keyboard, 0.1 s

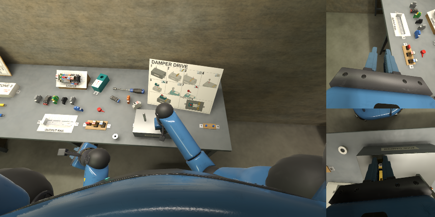R 7 784 298, 0 100 0, -100 0 -8, 14. L -385 677 147, -73 64 22, 30 0 95, 22. Base. Camera 880, 0 87 49, 100 0 0

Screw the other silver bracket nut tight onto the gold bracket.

R> d2 w1 q13 x1
